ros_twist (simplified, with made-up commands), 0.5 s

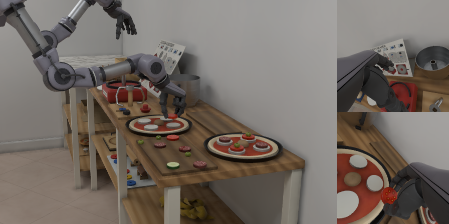R 589 -364 82, 0 0 -100, 100 8 0, 37, tips 15 21 124, 23 73 125, 5 73 125, -12 42 57, -28 39 52. L 650 113 344, 13 -2 -99, -91 -39 -11, 96, tips 15 12 123, 26 -105 124, 5 -106 125, -16 -106 122, -40 -102 103. Base. Camera -282 -1669 512, 53 81 -26, 84 -55 0

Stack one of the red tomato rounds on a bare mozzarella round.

right_twist: {linear: {x: 0.094, y: 0.207, z: -0.019}, angular: {x: 0.00, y: 0.00, z: 0.00}}
right_gripper: {position: 0.022}
right_thumb: {thumb_x: 0.000, thumb_y: 0.000, thumb_z: 0.000}
right_index: {index_x: 0.000, index_y: 0.000, index_z: 0.000}
right_middle: {middle_x: 0.000, middle_y: 0.000, middle_z: 0.000}
right_ring: {ring_x: 0.000, ring_y: 0.000, ring_z: 0.000}
right_little: {little_x: 0.000, little_y: 0.000, little_z: 0.000}
left_twist: {linear: {x: 0.000, y: 0.000, z: 0.000}, angular: {x: 0.00, y: 0.00, z: 0.00}}
left_gripper: {position: 0.096}
left_thumb: {thumb_x: 0.000, thumb_y: 0.000, thumb_z: 0.000}
left_index: {index_x: 0.000, index_y: 0.000, index_z: 0.000}
left_middle: {middle_x: 0.000, middle_y: 0.000, middle_z: 0.000}
left_ring: {ring_x: 0.000, ring_y: 0.000, ring_z: 0.000}
left_little: {little_x: 0.000, little_y: 0.000, little_z: 0.000}
cmd_vel: {linear: {x: 0.000, y: 0.000}, angular: {z: 0.000}}
